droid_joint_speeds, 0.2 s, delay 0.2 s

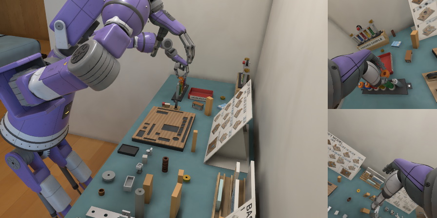R joints 139 20 -61 95 79 -115 69, 462 -26 1304, 0 0 -100, 100 0 0, 96, tips 15 -12 123, 21 106 124, 4 106 125, -13 107 122. L joints 136 100 -114 66 99 -49 -16, 365 709 955, 0 -1 -100, -93 -37 0, 17, tips 15 -32 123, 23 -66 125, 6 -61 124, -10 -43 56. Torso joints 434. Base. Camera 639 -825 1552, -21 86 -47, 96 26 6

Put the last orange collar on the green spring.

[0.00, 0.00, 0.00, 0.00, 0.00, 0.00, 0.00, 0.00, 0.000, 0.000, 0.000, 0.000, 0.000, 0.000, 0.000, 0.000, 0.000, 0.000, 0.000, 0.000, -0.12, -0.24, -0.36, -0.50, 0.84, 0.05, -0.62, 0.99, 0.000, 0.000, 0.000, 0.000, 0.000, 0.000, 0.000, 0.000, 0.000, 0.000, 0.000, 0.000, 0.000, 0.000, 0.000, 0.00]
